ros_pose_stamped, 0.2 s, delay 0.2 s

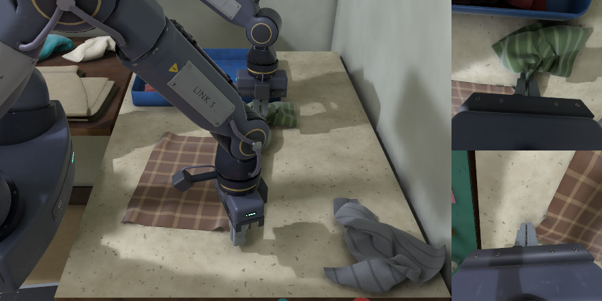R 481 -162 25, 1 2 -100, -20 98 2, 2. L 583 198 24, -1 -5 -100, 99 -14 0, 5. Base. Camera 398 -712 611, 9 80 -59, 99 -11 0
right_pose: {position: {x: 0.4815, y: -0.1623, z: 0.0255}, orientation: {x: -0.102, y: 0.995, z: 0.011, w: 0.007}}
right_gripper: {position: 0.0017}
left_pose: {position: {x: 0.5827, y: 0.1979, z: 0.0238}, orientation: {x: 0.755, y: 0.656, z: -0.020, w: 0.017}}
left_gripper: {position: 0.0049}
base: {forward: 0.0000, left: 0.0000, turn_left: 0.000}

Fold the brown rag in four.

right_pose: {position: {x: 0.4727, y: -0.1923, z: 0.0233}, orientation: {x: -0.088, y: 0.996, z: -0.011, w: -0.007}}
right_gripper: {position: 0.0000}
left_pose: {position: {x: 0.5866, y: 0.2198, z: 0.0232}, orientation: {x: 0.750, y: 0.661, z: 0.002, w: 0.001}}
left_gripper: {position: 0.0000}
